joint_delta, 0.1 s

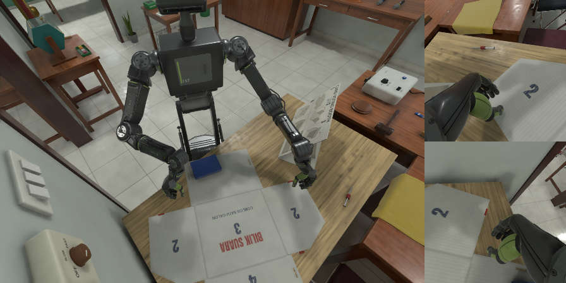R joints 50 27 -59 86 33 -104 151, 539 -193 74, 32 27 -91, -16 -93 -33, 26, tips 15 27 124, 21 67 125, 4 68 125, -12 68 121, -27 70 109. L joints 46 25 -20 59 16 -83 84, 628 361 75, 16 -37 -91, -25 -91 33, 26, tips 15 -27 125, 21 -68 125, 4 -67 126, -12 -68 122, -27 -70 109. Torso joints 448. Base. Camera 907 -75 939, -59 10 -80, 22 97 -5

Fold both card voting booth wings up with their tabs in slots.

R505551515473515562402501t500500500i500500500m500499500r500499500l500500500 L470534531525499486530499t500500500i500500500m500500499r500501500l500500500 B500500500
